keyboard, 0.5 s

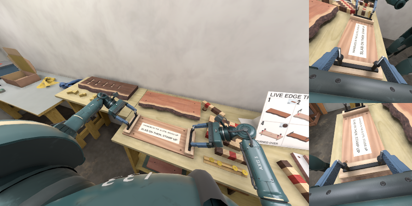R 210 484 296, -78 55 29, 34 0 94, 100. L -150 486 432, 85 39 -34, -36 -2 -93, 101. Base. Camera 575, 0 66 75, 100 0 0

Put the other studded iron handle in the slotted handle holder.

R> a1 f12 w2 x8 L> d1 f12 s2 x9
